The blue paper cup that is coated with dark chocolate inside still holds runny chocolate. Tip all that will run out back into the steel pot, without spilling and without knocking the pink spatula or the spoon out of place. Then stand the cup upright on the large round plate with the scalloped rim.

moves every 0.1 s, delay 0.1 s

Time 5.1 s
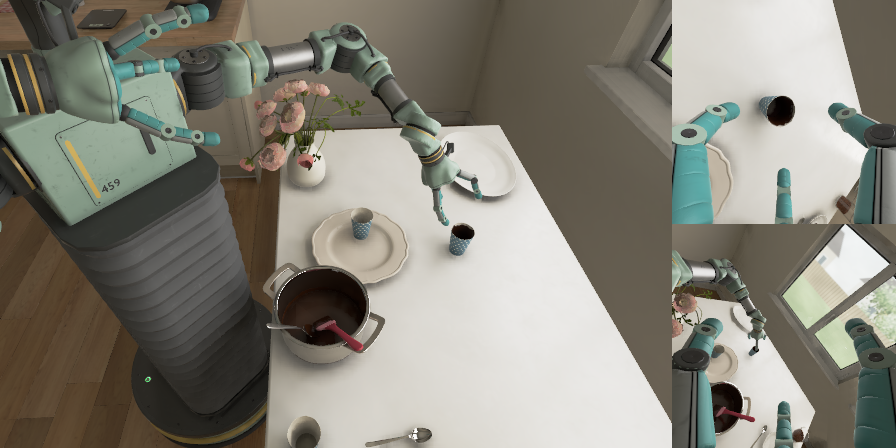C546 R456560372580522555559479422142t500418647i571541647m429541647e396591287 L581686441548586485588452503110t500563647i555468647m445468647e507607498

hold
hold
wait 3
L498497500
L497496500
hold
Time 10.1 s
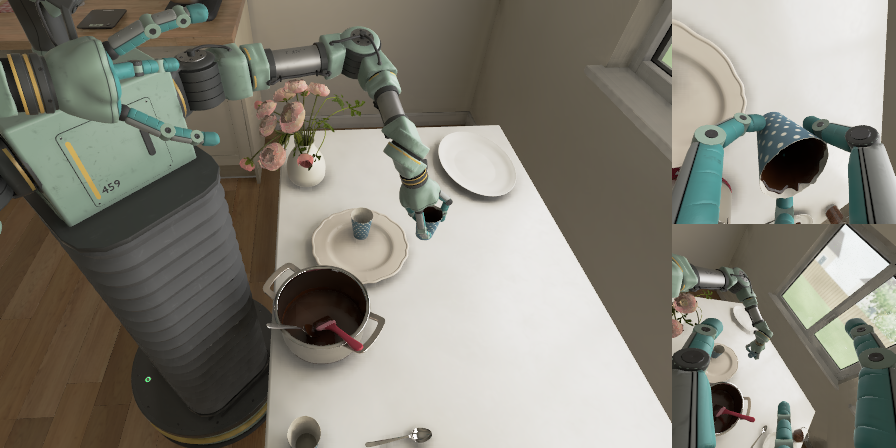C546 R456560372580522555559479422142t500418647i571541647m429541647e396591288 L558682421535594500590466526050t500533646i530485646m470484646e515603484

L441486469504490505500e511490465
L442488469504490505500
L442491469505490506500
L442492469505490507500
L442494469505490508500
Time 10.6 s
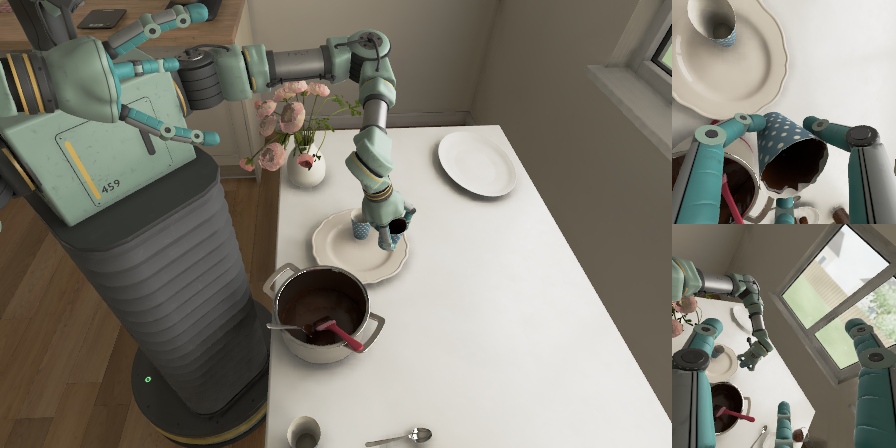C546 R456560372580522555559479422142t500418647i571541647m429541647e397591288 L533677407527596511588471538050t500533646i529485646m471484646e519600471

L442494469505490509500
L442496469505490510500
L442497469506490511500
L443499469506490512500e499507447
L445499469506491513500e496510449
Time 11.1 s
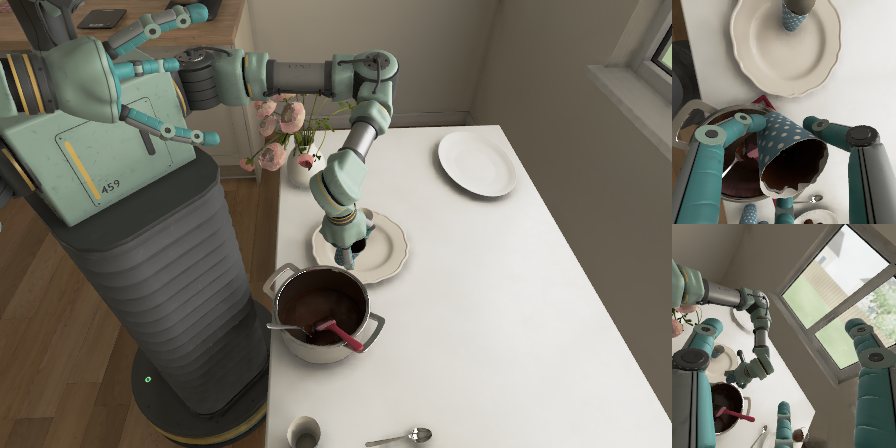C546 R456560372580522555559479422142t500418647i571541647m429541647e397591288 L507675394511597522585479549050t500533646i529485646m471484646e522601449

L451500473506492513500
L458500478505493513500
L469501484504495510500
L478500488502496508500
L488500494
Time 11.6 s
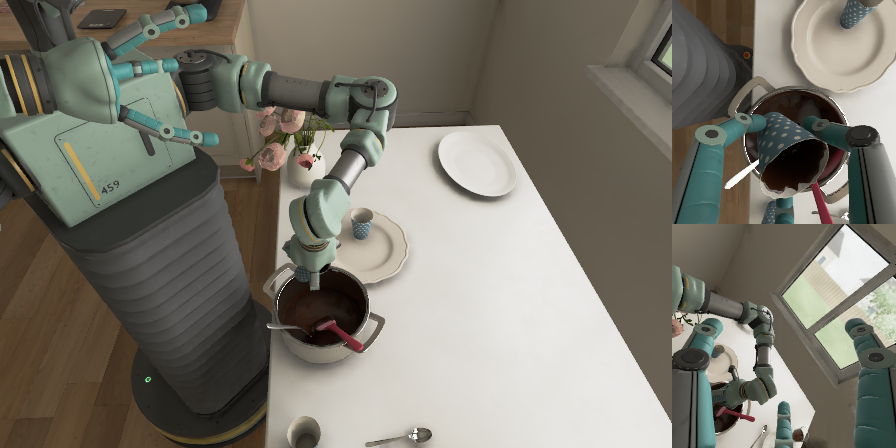C546 R456560372580522555559479422142t500418647i571541647m429541647e397591288 L488676384491595530582490557050t500533646i529485646m471484646e520606431

hold
hold
L499499501
hold
hold
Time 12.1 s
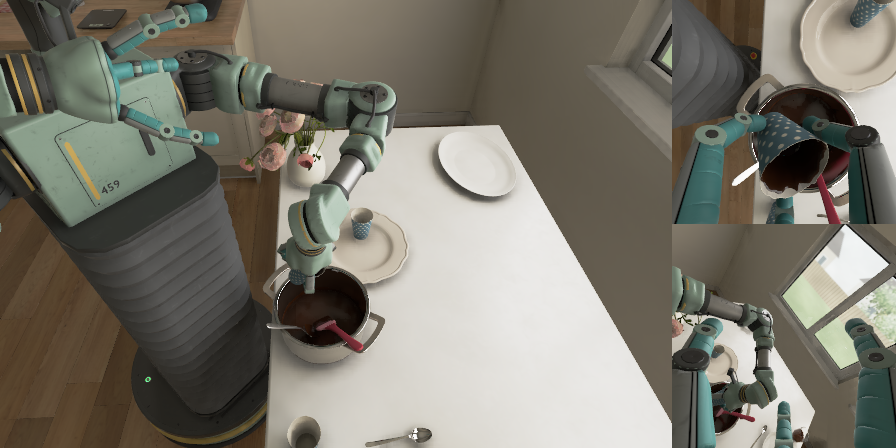C546 R456560372580522555559479422142t500418647i571541647m429541647e397591288 L486676383488595530581492558049t500533646i529485646m471484646e519607429

hold
L499499501
L500499502
hold
hold
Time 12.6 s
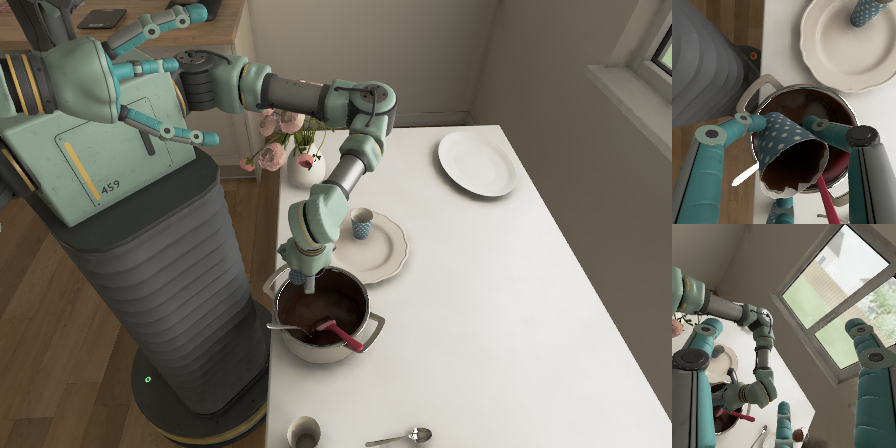C546 R456560372580522555559479422142t500418647i571541647m429541647e397591288 L486676383488595530581492558049t500533646i529485646m471484646e519607429

L499499500
hold
hold
L498498500502498505500
L498498500504496510500
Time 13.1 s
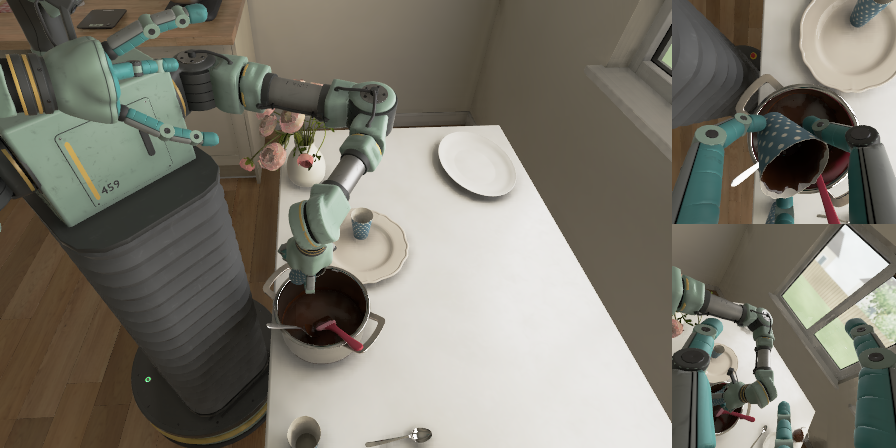C546 R456560372580522555559479422142t500418647i571541647m429541647e397591288 L486677383488595530581492558049t500533646i529485646m471484646e519608429

L498499499505494516500
L499500499506493519500
L499500499506492520500
L499500499505491521500
L499499499504491521500
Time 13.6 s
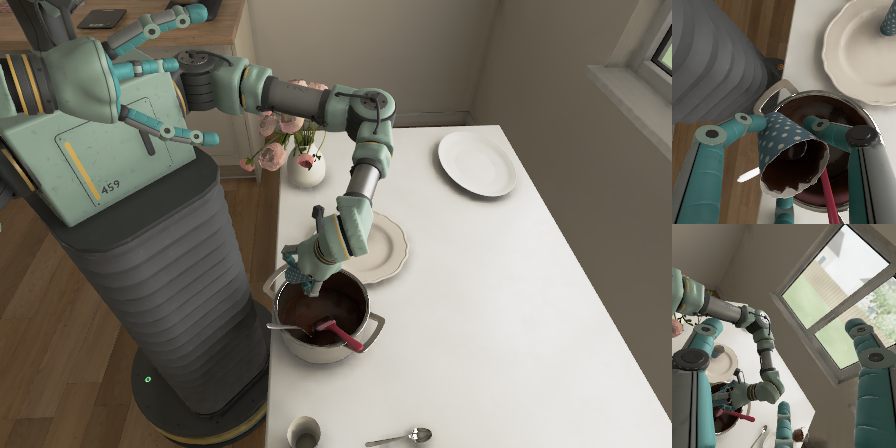C546 R456560372580522555559479422142t500418647i571541647m429541647e397591288 L485677382462586535575506565049t500533646i528485646m471484646e519611430

L499499500504491521500t500496500i494502499m507503499
L500498499503491521500t500496499
L500497499503491521500
L501496499502490521500
L501495499501490521500i495503498
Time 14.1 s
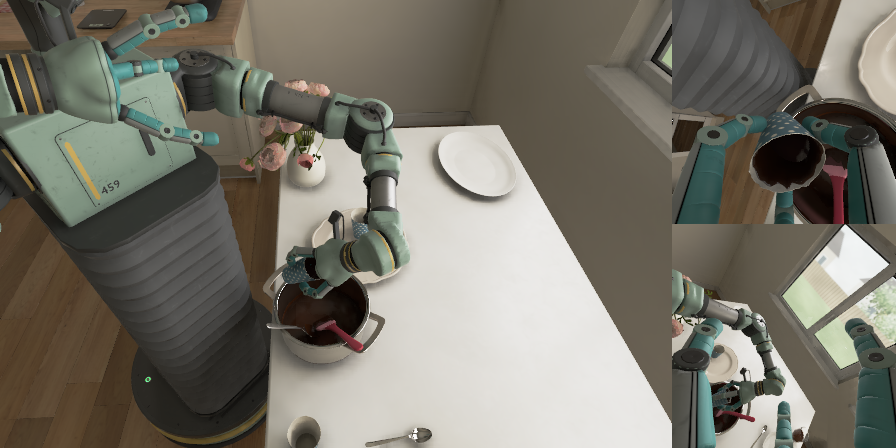C546 R456560372580522555559479422142t500418647i571541647m429541647e397591288 L485676382432566532560525576047t500532646i527485646m472485646e518618431

L502494499501490520500
L503494499500490520500t500496499i493503498m507503498
L504494499500489520500
L504495499500489521500
L504494498499488520500
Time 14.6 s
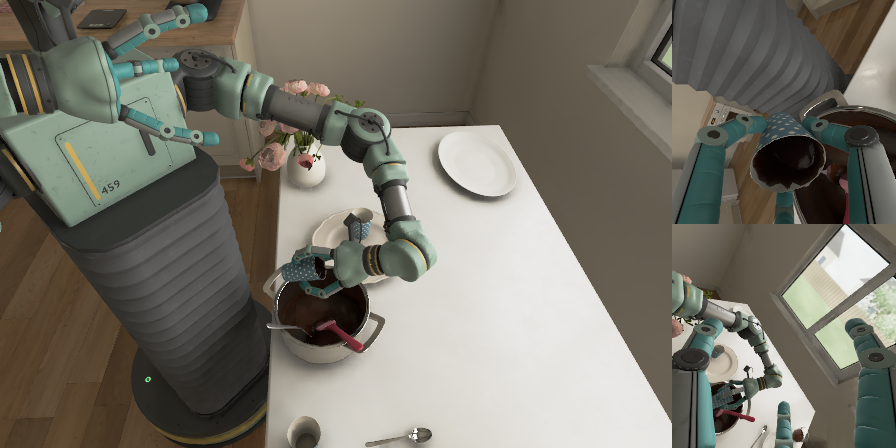C546 R456560372580522555559479422142t500418647i571541647m429541647e397591288 L486673380411542520537540584046t500532646i527486646m472485646e517624432

L504495498499488520500
L505495499498488519500
L505495500497488520500
L505495500496488519500
L505496501496487519500
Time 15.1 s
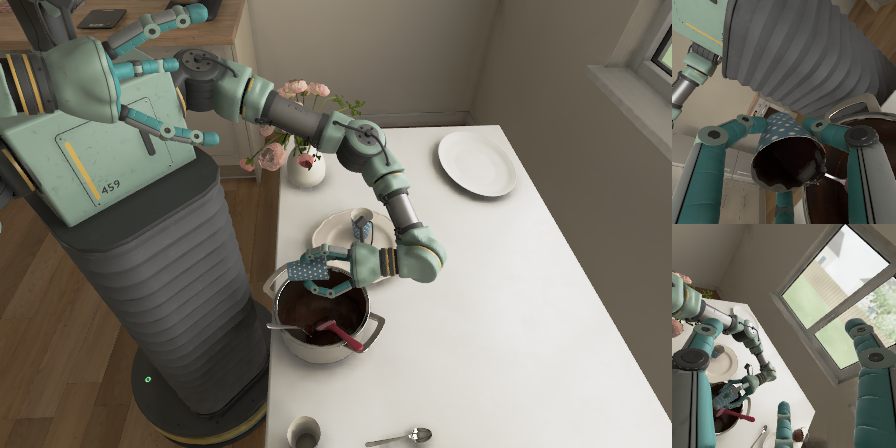C546 R456560372580522555559479422142t500418647i571541647m429541647e397591288 L488671379401513502508549587046t500531646i526486646m472485646e515632433

L505496501495487519500
L505497502495487518500
L504497502495489516500
L503497502495490514500
L501497502495492511500
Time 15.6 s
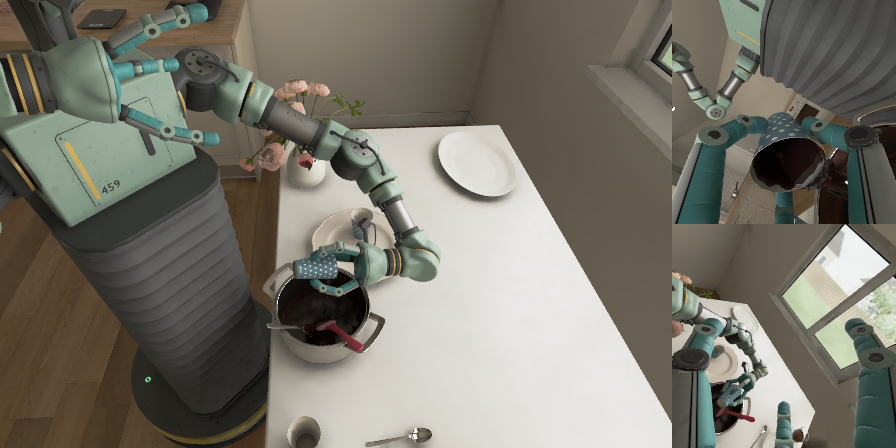C546 R456560372580522555559479422142t500418647i571541647m429541647e397591288 L492669379402486484478553582046t500531646i526486646m472485646e512641436

L500498502496494509500
L499498501498496505500
hold
hold
hold
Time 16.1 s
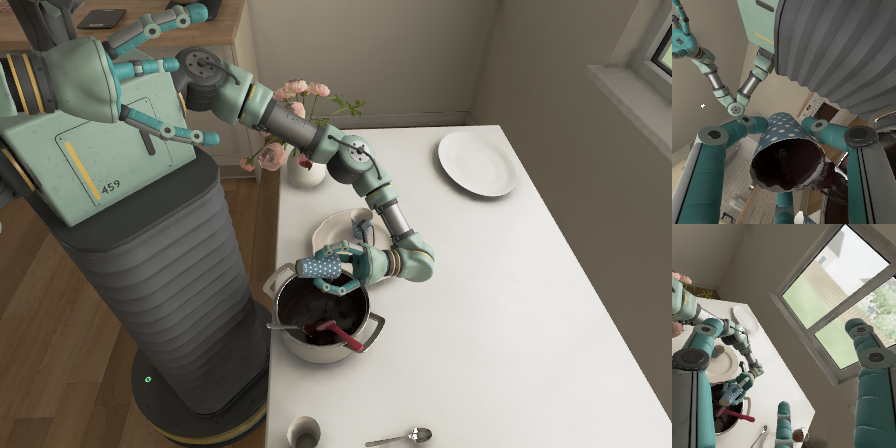C546 R456560372580522555559479422142t500418647i571541647m429541647e397591288 L493669379406475477467554578045t500531646i526486646m472485646e510645438

hold
hold
L496497501
L495496501
hold
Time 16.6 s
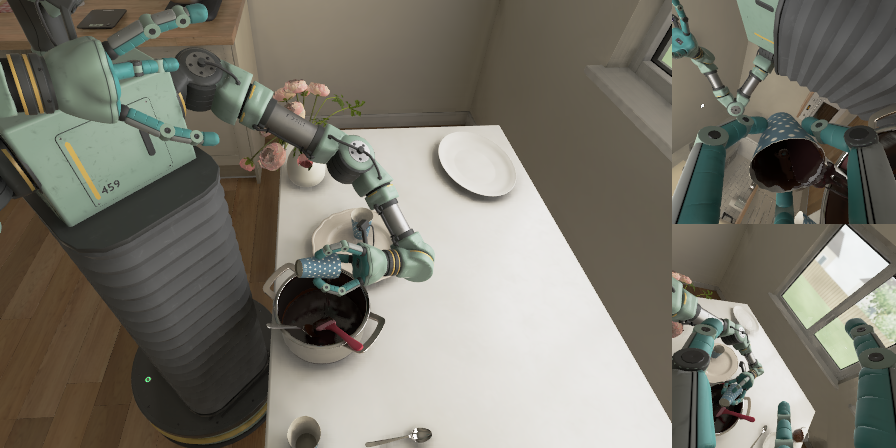C546 R456560372580522555559479422142t500418647i571541647m429541647e397591288 L493669379406475477467554578045t500531646i526486646m472485646e510645438

hold
hold
hold
hold
hold
